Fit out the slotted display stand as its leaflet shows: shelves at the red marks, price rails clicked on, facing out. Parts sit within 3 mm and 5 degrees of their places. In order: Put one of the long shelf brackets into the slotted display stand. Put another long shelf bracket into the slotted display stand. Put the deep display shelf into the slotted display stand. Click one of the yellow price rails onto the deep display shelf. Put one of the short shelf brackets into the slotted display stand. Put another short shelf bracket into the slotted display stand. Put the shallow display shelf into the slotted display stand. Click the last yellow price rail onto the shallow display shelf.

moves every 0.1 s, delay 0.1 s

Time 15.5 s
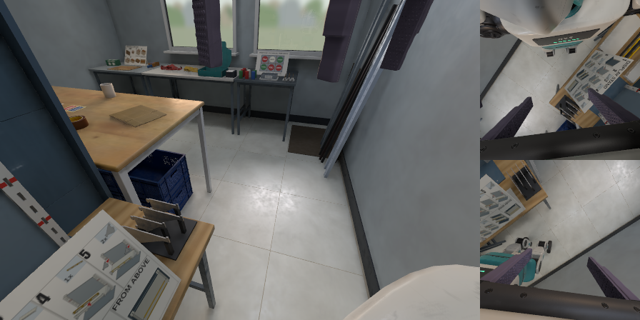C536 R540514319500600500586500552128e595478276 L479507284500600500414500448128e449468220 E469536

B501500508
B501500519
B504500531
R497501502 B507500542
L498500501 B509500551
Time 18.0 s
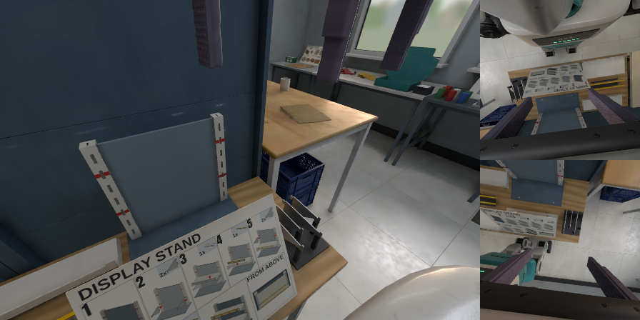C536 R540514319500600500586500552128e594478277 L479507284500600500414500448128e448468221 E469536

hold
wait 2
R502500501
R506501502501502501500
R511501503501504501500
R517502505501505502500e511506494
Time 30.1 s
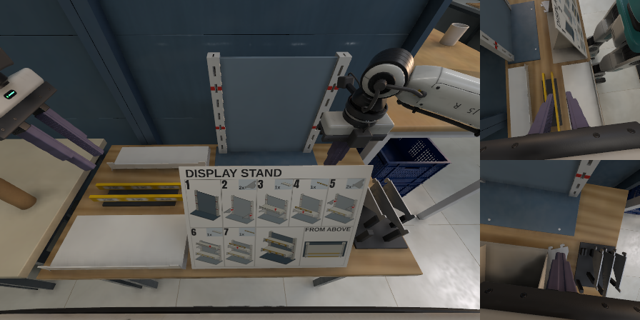C551 R560606331503600502600497501000e616542281 L421581315534594501502500400028e366521246 E500551

R495500498492522497500
R498500499499542495500
R500500500503550494500
R500500500503551494500
R500500500503552494500
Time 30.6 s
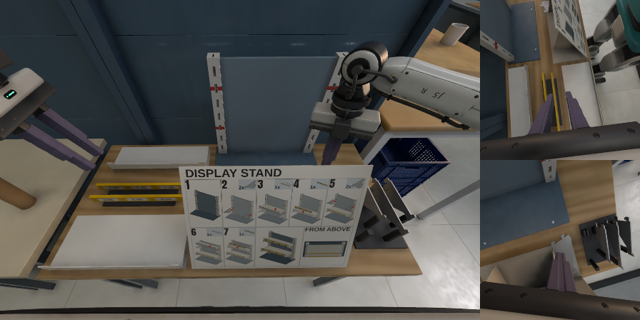C551 R558606330505599488586490451000e609543287 L421581315534594501502500400028e366521246 E500551

R500500500502552494540
R500500500502552494540
R500500500502552493540e500498500
R500500500502551493540
R500500500503551494540
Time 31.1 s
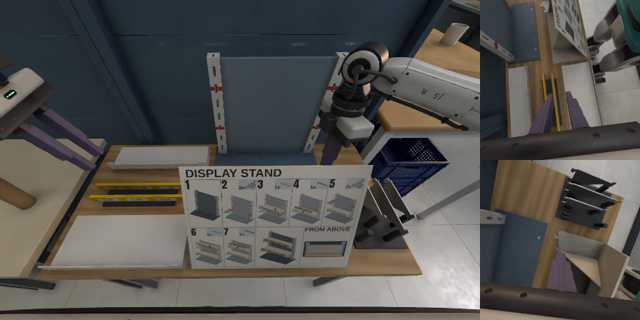C551 R558606330504599488514487402000e609543287 L421581315534594501502500400028e366521246 E500551

R500501500503552494540
R500500500503552494539
R500500500502551494500
R500502500502548494500
R500515501501530496500
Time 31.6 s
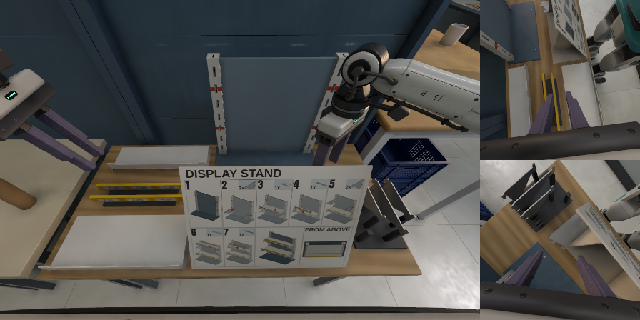C551 R558607329504599488419496442079e610544286 L421582315534594501502500400028e366521246 E500551

R500530501
R500541500500501500500
R500545501e498513499
R500542501e496514500
R500535501e496515499
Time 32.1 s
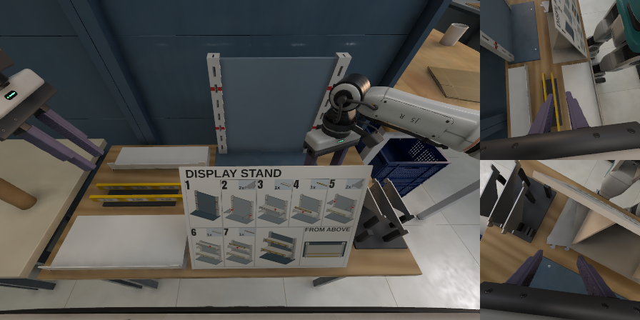C551 R558623330505599487406500465079e608550286 L421581315534594501502500400028e366521246 E500551

R500525500e498511498
R500514500e499505499
R500505501
hold
R500500500
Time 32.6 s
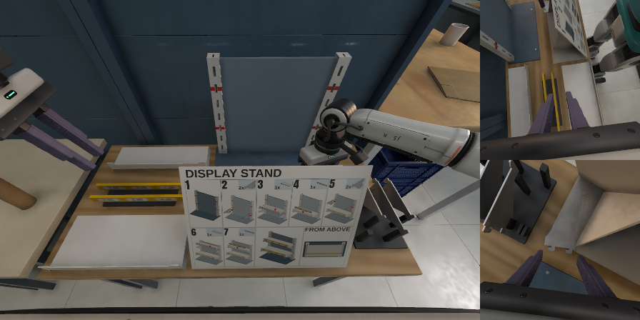C551 R558635330504599488406500465079e607555286 L421581315534594501502500400028e366521246 E500551

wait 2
Re500491503
Re500480506
Re499476507
Re497478507
Re496477507
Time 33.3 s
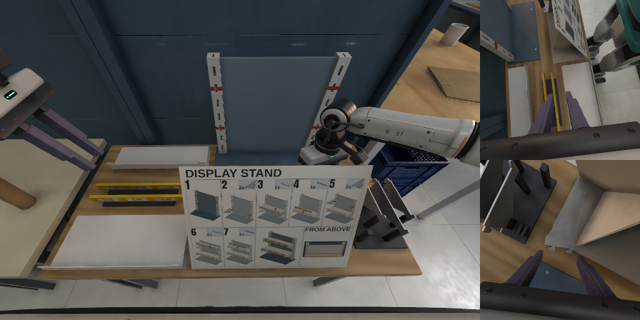C551 R558635330505599488406500465079e607548288 L421581315534594501502500400028e366521246 E500551

R500500500e496476506
Re493477507
Re492477507
Re491477506 Le500499499
Re491479505
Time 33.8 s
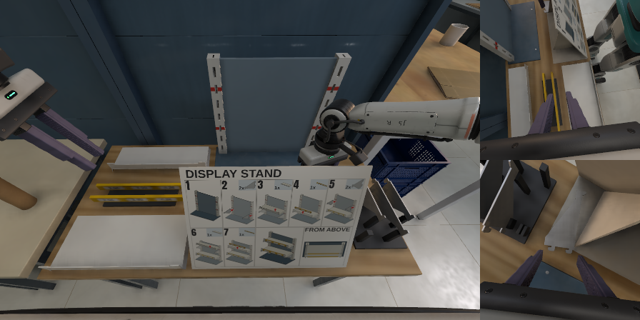C551 R558636330505599488406500465079e604536292 L421582315534594501502500400028e366521246 E500551

hold
hold
hold
hold
R500507500
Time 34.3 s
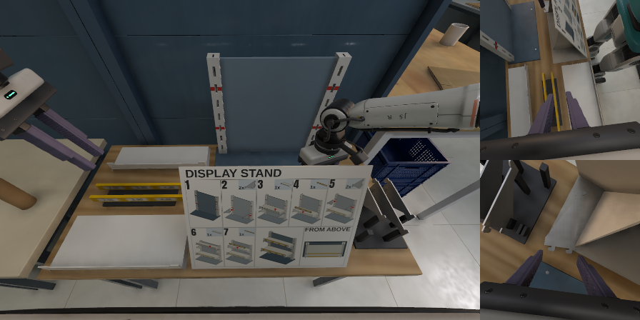C551 R558635330504599488406500465079e601530293 L421581315534594501502500400028e366521246 E500551

R501514500501500500500
R501519500
R500520500
R500519500
R500516499
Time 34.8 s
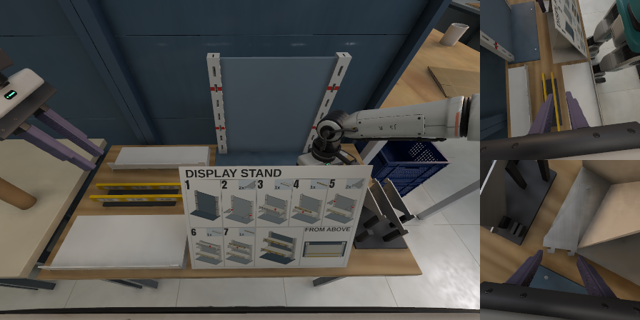C551 R558644330504599488406500465079e600535294 L421581315534594501502500400028e366521246 E500551

R500511500
R500506500
R500503500
hold
R500500500500500500497
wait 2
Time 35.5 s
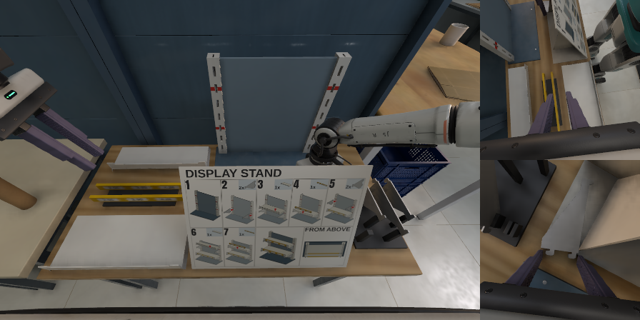C551 R558648330504599489406500465079e599538295 L421581315534594501502500400028e366521246 E500551

hold
R500501500500500500497
hold
R500500500500500500497
hold
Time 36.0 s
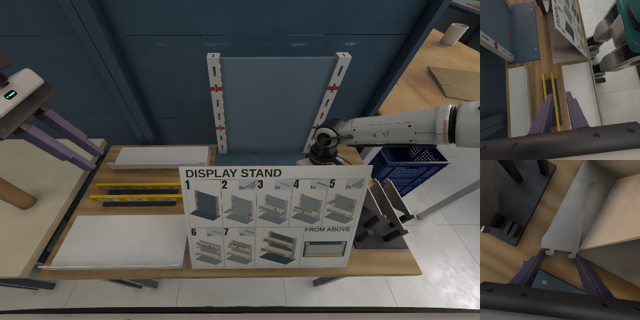C551 R558648330504599488406500465073e599538295 L421581315534594501502500400028e366521246 E500551

R501500500501500500497
hold
R500500500500500500497
hold
hold
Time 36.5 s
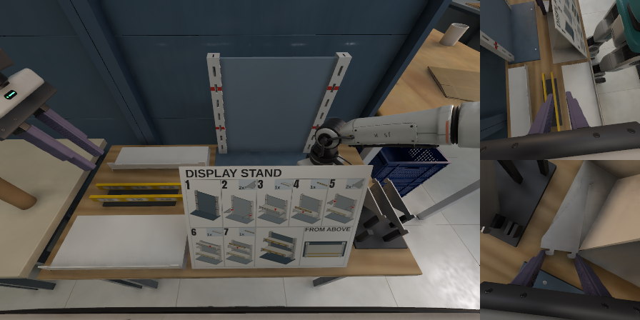C551 R558648330504599489406500465069e599538294 L421581315534594501502500400028e366521246 E500551

hold
R500497502
R501493503
R501488506
R501483508
R501478511
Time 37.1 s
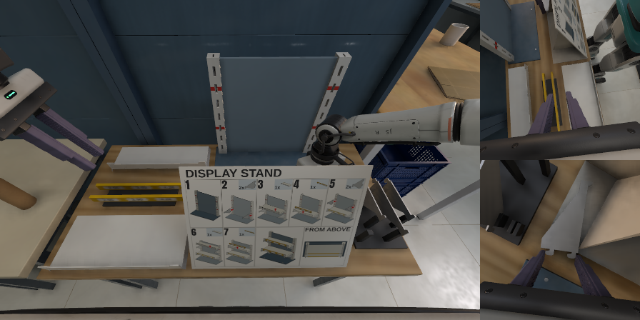C551 R558645331504599489406500465069e599537294 L421581315534594501502500400028e366521246 E500551

R502475512
R502472513
R501471512
R500469509501500500500e501483498
R500468506502500500500e504480495
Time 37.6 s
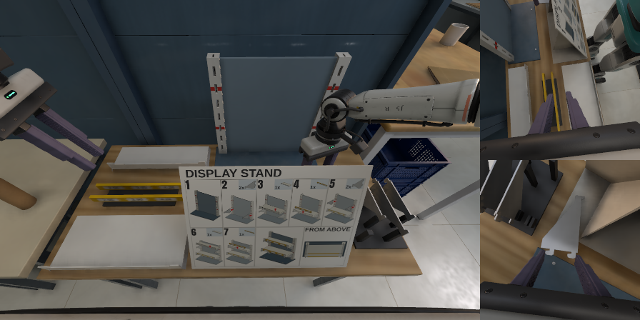C551 R559633337504599489406500465069e600531294 L421581315534594501502500400028e366521246 E500551

R500467504503500501500
R500467502503500501500
R500467503503500501500
R500467503503500501500
R500467502502500501500
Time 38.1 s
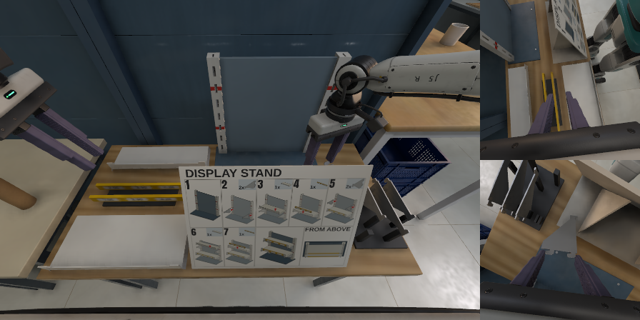C551 R559613340502600495406500465069e604521290 L421581315534594501502500400028e366521246 E500551

R500469502502500501500
R500474502502500501497
R500480501502500501500
R499488500
hold
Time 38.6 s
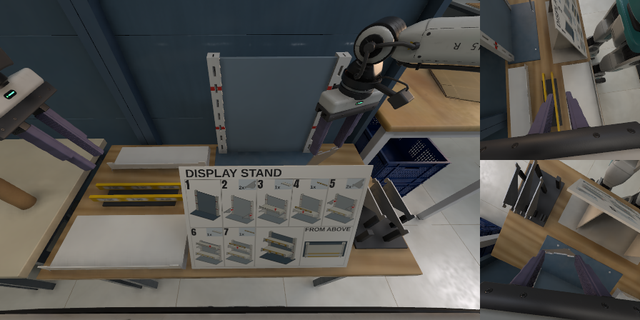C551 R559598341500600500406500465069e607515286 L421581315534594501502500400028e366521246 E500551

hold
hold
hold
hold
R495493500500502500500 L515501504500501494506
R489487500500504500500 L530502508500501487500
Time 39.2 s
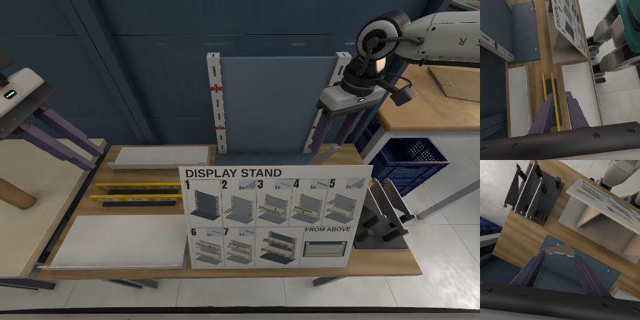C551 R559597341500600500406500465069e607514286 L421581315534594501502500400028e366521246 E500551

R484482500500505500500e490488503 L536503510500501484500
R482480499500505500500e488486503 L538503511501501482500
R482479498500506500500 L539502511501502482500
R482479498500506500500 L539502511500501482500
R481479499500506500500 L539502510500501482500
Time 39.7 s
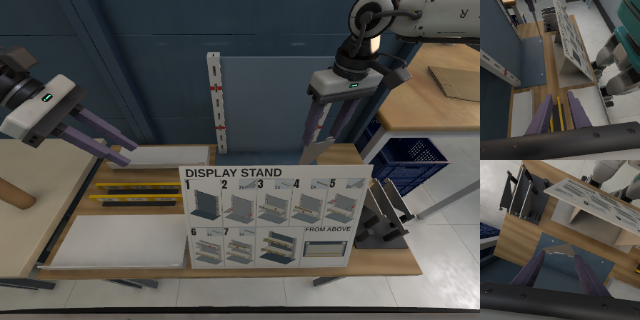C551 R551588341500600500403500474069e602509287 L440582320560580500499500400034e368522253 E500551

R481479499500506500500 L538501510501501482500
R481479499500505500500 L537501510501501482500
R481479499500505500500 L537501511501501482500
R481479499500506500500 L538501511501501482500e510514521
R481479498500506500500 L537500511501501482500e512515522
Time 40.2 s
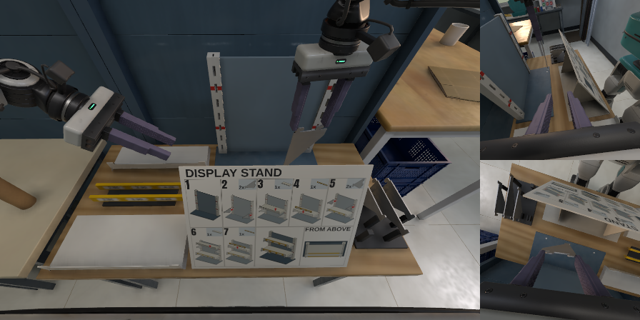C551 R540576340501600500401501485069e595503289 L461583326583556498496501400034e372528263 E500551

R482479499500506500500 L537500511501501482500
R482479499500506500500 L537500510500501483500
R481479499500506500500 L536500510500501483500
R481479499500505500500 L535500510501501482500
R482479499500505500500 L535501510501501482500
